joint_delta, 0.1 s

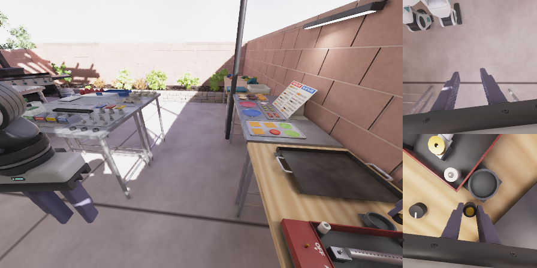R joints 82 84 -91 61 -87 81 -135, 373 -682 906, 1 -1 -100, 93 37 1, 29. L joints 114 68 -93 128 -71 99 -118, 330 270 1065, 0 0 -100, 0 100 0, 47. Torso joints 389. Base. Camera 160 -3 1381, 85 -3 -52, -3 -100 0

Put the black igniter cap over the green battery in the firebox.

R523519526623474545606494 B500500500
